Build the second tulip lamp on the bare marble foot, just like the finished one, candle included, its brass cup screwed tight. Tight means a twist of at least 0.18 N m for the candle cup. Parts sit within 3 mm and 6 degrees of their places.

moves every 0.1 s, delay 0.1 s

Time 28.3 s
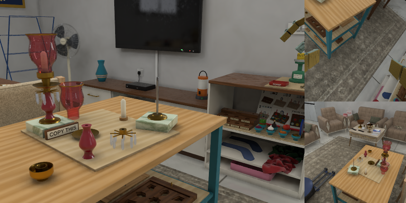C515 R656519580439577519505480598176e713339539

hold
B500504500
B500514500
B500527500
B500539500
B500549500
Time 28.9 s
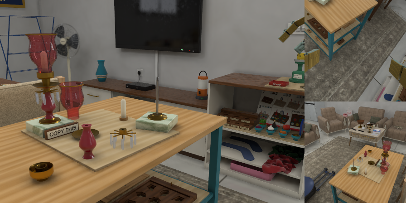C515 R652519574439577518505480598176e710339535

B500555500
B500557501
B500555501
B500550500
B500542500
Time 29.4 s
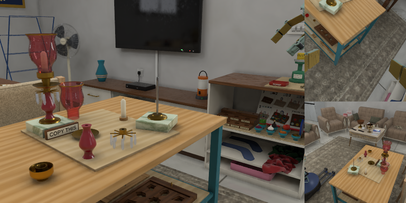C515 R631519549439577519505480598176e688339507

B500532500
B500519500
hold
hold
hold
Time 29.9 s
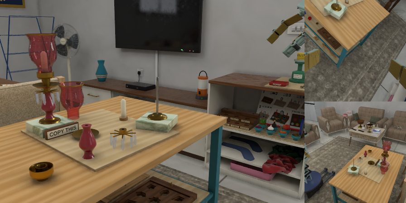C515 R625519542439577519505480598176e682339500

hold
hold
R492502495500498500495
R483505490499497500485
R474508486498496500500
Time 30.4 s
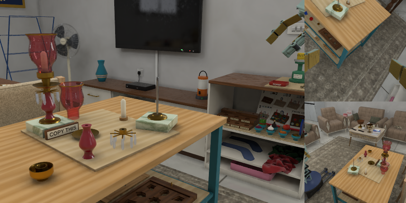C515 R622520539438577517502480598171e679340501

R469509482498494500479
R462511477497494500500
R457512475496494501485
R455513474496494501500
R456513475496495501484
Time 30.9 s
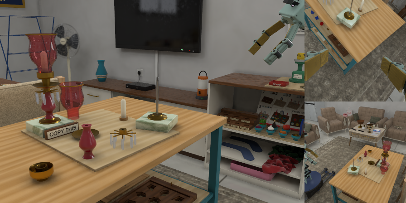C515 R600527527438578506492486599137e661345502

R455513474496495501500
R455512474497495502484
R456512474497495502500
R456513474497495502484
R456513474497495502500
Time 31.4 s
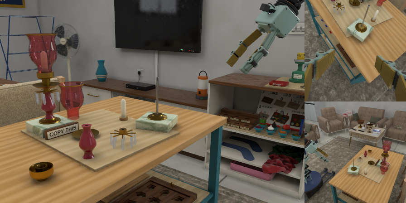C515 R576534513437578496483492598103e640352501

R455513474497495502485
R455512474498496502500
R455512475498496502486
R455513474498496502500
R455512475498497502500
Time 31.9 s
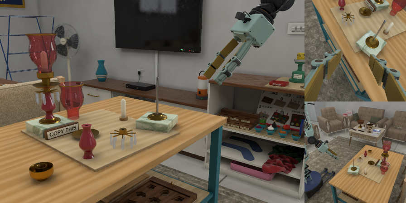C515 R551541499437577487476496597077e618360495

R455512474498497503500
R455512474498497503500
R455513475498498503500
R455512474499498503500
R455512474499498503500
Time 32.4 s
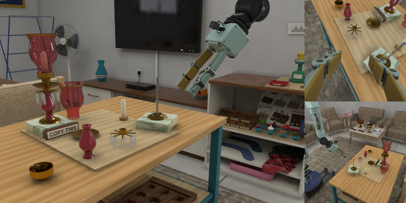C515 R528548486437575482471499596077e603368488

R455512475498498503500
R455512475498499504500
R455512475499499504500
R455513474499499504500
R455512475498499504500
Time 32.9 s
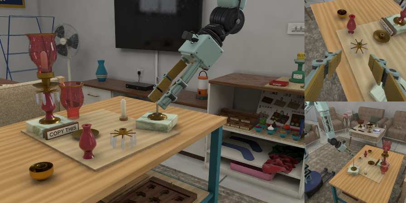C515 R503555472435572477468500595077e586378478

R456513476498500504500
R456513476499500504500
R457514476499500504500
R460514478499499504500
R465513482500499505500
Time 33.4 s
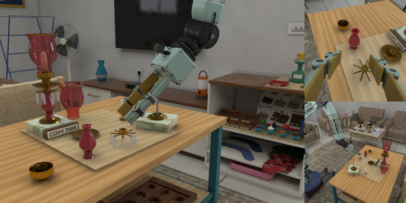C515 R477563458432568473465502594077e569393466

R471513485500499504500
R477511489500499503500
R483509493500500503500
R491505497
hold
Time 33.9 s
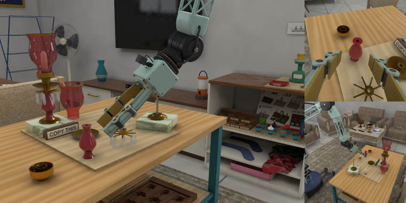C515 R466569452430566472463501593077e562402462

R500499502500500501500
hold
hold
R500500500
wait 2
R500500501
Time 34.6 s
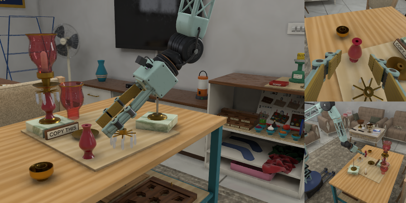C515 R466569452429565472463500593077e562403463

hold
hold
hold
R494506497
R487513494
R482518492
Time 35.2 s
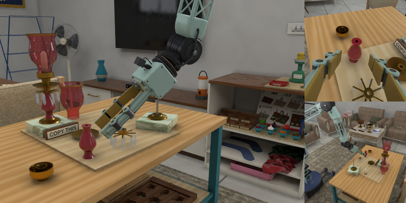C515 R463572451430565472463501593077e560406462

R480518491
R481517492
R485515493
R489511496
R492508497
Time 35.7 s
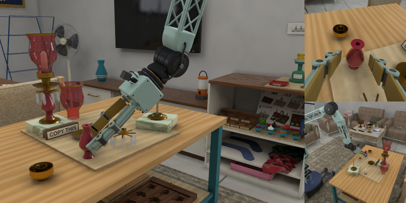C515 R454580448430565471463501593077e554415459

R495504498
hold
hold
R500500500501500500466
hold
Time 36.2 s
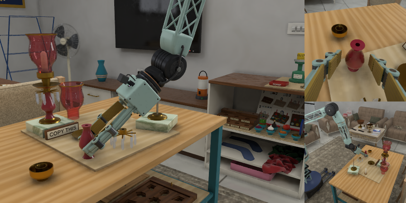C515 R452581447429565472463500593077e554417458

hold
hold
hold
hold
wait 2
R501491501500500500490
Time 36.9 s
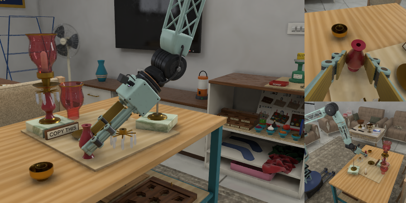C515 R452581447429565472463500593050e554416458

R502482503
R508474509500501500500
R513471517500502500500
R520468526499503500500
R524468533499504500500
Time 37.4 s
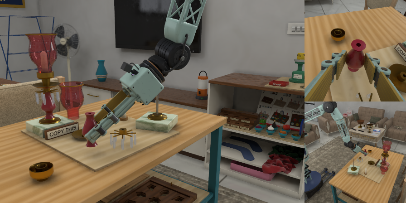C515 R456572451429565474465499594050e558407459

R527470536500504499500
R529472538500505499500
R529473539500505499500
R529473539500505500500
R530474539500505499500
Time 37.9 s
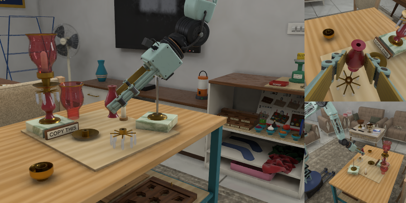C515 R472554473426565482475499597050e575387471

R530474540500505499500
R529474539500505499500
R529474539500506500500
R529473540500506500500
R529474540500505499500
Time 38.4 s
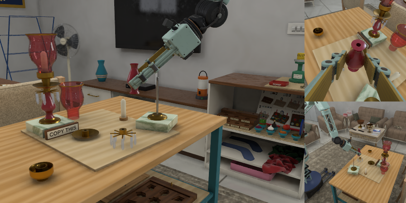C515 R489539494424565490486499599050e592373481

R528478537500505499500
R525482533500505500500
R521486529501503500500
R517492525501502499500
R513499518
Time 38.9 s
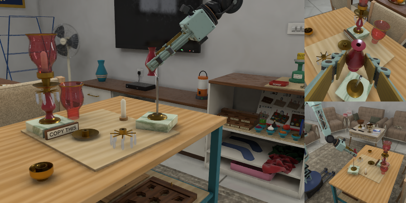C515 R502529510424565495493499600050e603366486

R508505512500501500500
R504504505
R501501501
hold
hold
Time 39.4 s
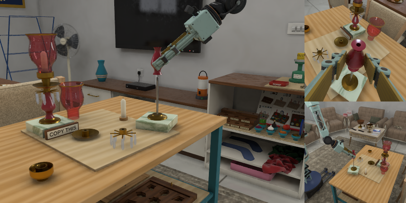C515 R506530516424565496494499600050e606366490

R500503500
R501507500
R500509501
R500508500
R501509500
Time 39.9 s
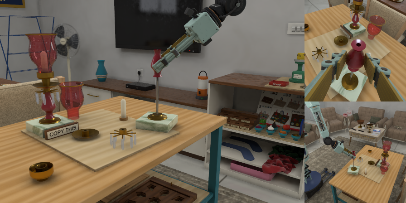C515 R506533516424565496494499600050e604369491

R501511500
R500516500
R500522500
R500528500
R500530500
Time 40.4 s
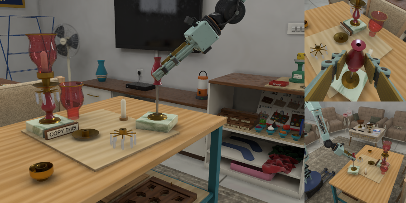C515 R506543516424565496494499600050e599377496

R500532500
R501533500
R501531501
R501528500
R500524500
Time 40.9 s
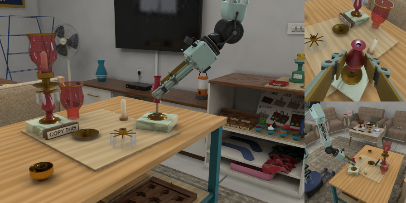C515 R506560516424565496494499600050e591392502

R500520500
R501515500
R501510500
R500505500
R500501500
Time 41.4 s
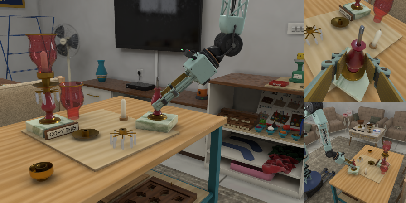C515 R506569516424565496494499600050e588399505

hold
hold
R500501500501500500527
hold
hold
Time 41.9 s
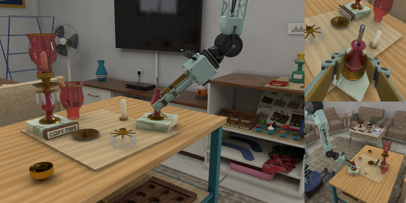C515 R506570516424565497494498600058e588399504

hold
hold
hold
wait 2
R507494500
R514487501
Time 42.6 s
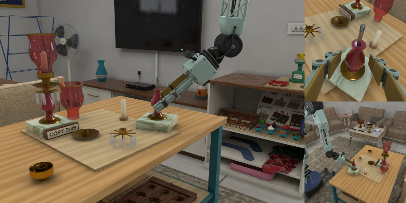C515 R506570516424565497494498600077e588399504

R520482501
R523483499499499499500
R528482494499497499500
R531483488499496500492
R529488481499496500500
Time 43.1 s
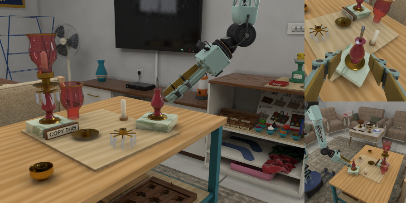C515 R521559514425565495492498600077e598387506

R525495474499495499486
R517499470499495499500
R507500466499495500490
R495501459499494499500
R485501455499493499491
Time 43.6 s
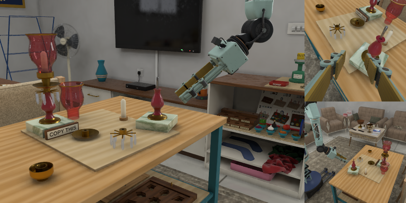C515 R528557496426566489484498599054e596384500

R478501454499493499500
R472501456499494499500
R468501460499494500500
R466502464499494500500
R466503475499494500500
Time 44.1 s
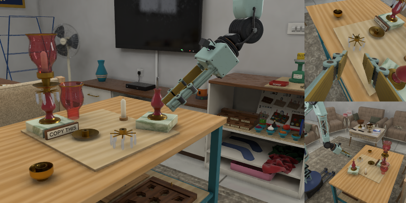C515 R512558474428567480473499596046e584384483

R466505486500495500500
R465507498500495500500
R465509505500496500500
R467512508500497500500
R470514506500497501500
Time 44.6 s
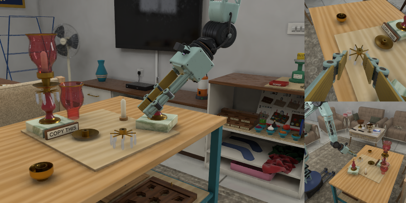C515 R493563471431568474465500594046e576391480

R476513502
R484511500
R492506499
hold
hold
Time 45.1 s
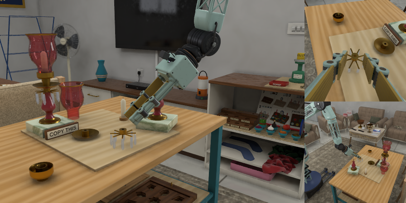C515 R485568472431567473463500593046e572397479

hold
R493506498
R487512495
R485515494
R487512495
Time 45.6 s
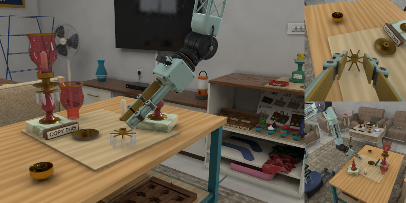C515 R481572470431567473463500593046e569402478

R490510496
R492508497
hold
R499501500
hold
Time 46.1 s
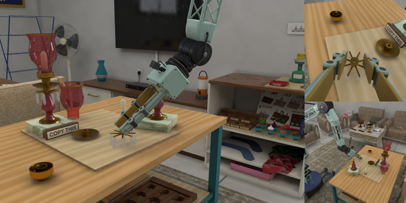C515 R477575469431567473463500593046e566405477

R500501500500500500467
hold
hold
hold
hold
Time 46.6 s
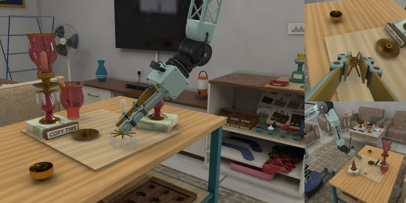C515 R477575469431567473463500593022e566405477

hold
hold
hold
R501492500
R501483502
R504475507500502499500
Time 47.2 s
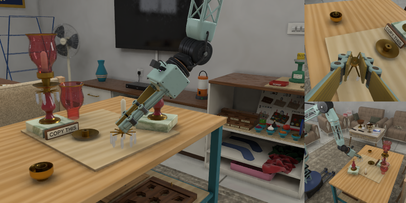C515 R477573469431567473464500593021e567404477

R507472513500504499500
R513468520500507500500
R516466525500510500500
R518466529500511500500
R518467532500511500500
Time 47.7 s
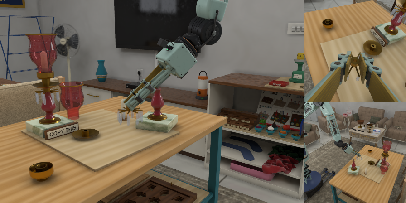C515 R484556479428567482476500597021e576389476

R519468534500511500500
R520469534500511499500
R520469534500511499500
R520470533501511500500
R519473532501511500500
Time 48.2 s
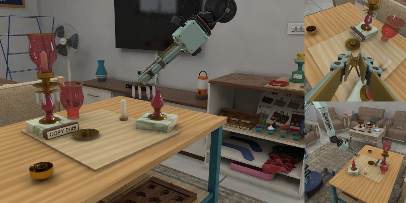C515 R496537499426567499498500600021e594370478

R517477530501510500500
R516484528501509499500
R515490525501508500500
R511498520501506500500
R508505515
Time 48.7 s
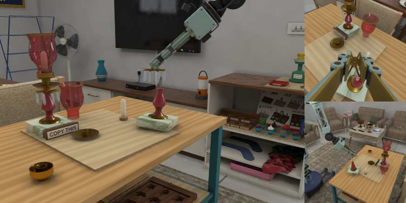C515 R504529512426567509512500599022e602363479

R505510510500502500500
R503512505
R501509501
hold
hold
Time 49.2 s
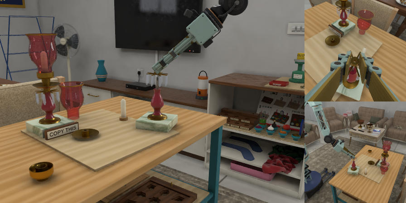C515 R506534516426567511515500599021e601366483

R500499500500500499500
hold
hold
R500502500500500498500
R499504500500500497500
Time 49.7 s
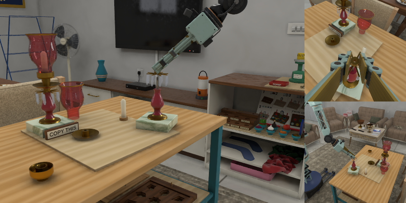C515 R506534516427568511515500599021e601366483

R499505500500500497500
R500506500
R500507500
R500509500
R500512499
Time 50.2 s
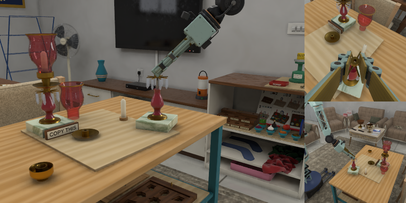C515 R506538516430570511515499599021e599368483

R500515499
R500517500
R501517501
R501514500
R500510500
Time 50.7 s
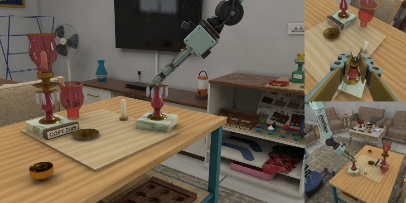C515 R506547516429570511515499599021e594375487

R500505500
R500502500
hold
hold
R500500500500500500524
hold
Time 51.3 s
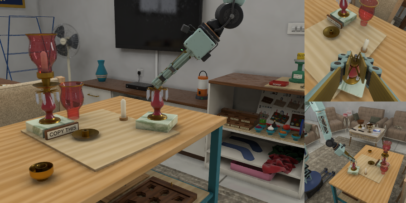C515 R506548516430570511515499599021e593376487

hold
hold
hold
hold
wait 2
R506494499
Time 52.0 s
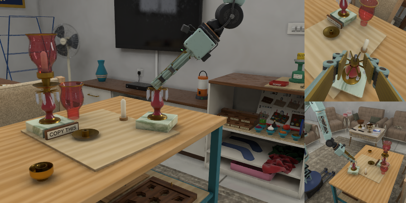C515 R506548516430570511515499599046e593376487

R513487498
R516482497
R514481496
R507481493
R497481490
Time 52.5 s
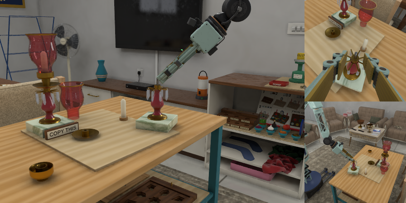C515 R513540514429570511515499599046e600367484

R485484487499499500500
R475486485500498501500
R466490483500498501500
R459496481500498502500
R458505481
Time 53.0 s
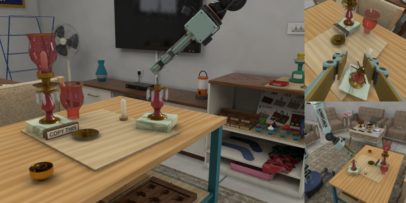C515 R502533507428569510513500599046e598364476

R458513482500499502500
R459523482500498503500
R462531484500498503500
R466535485500498503500
R469538486501498503500
